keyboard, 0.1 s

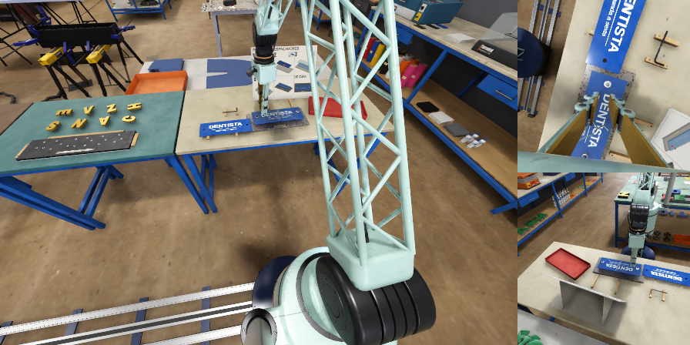R 24 579 861, 1 100 0, -34 0 94, 27. Base. Camera 1565, 0 81 58, 100 0 0

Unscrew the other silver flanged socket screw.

> a7 s1 e8
